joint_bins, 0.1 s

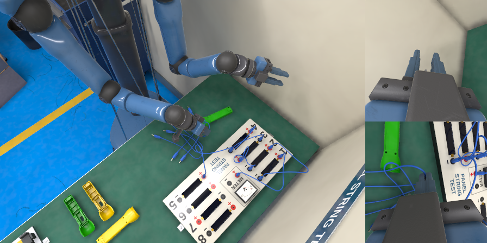R joints -43 24 84 19 -78 -73, 469 252 99, 13 57 -81, 86 35 38, 2. L joints 26 3 134 -39 -72 -39, 442 543 320, 42 87 -27, 27 -40 -87, 27. Torso joints 666. Base. Camera 809 32 1011, -41 14 -90, 32 95 -1

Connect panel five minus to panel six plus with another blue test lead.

127 126 137 127 124 131 1 128 128 128 128 128 128 74 128 128 128 128
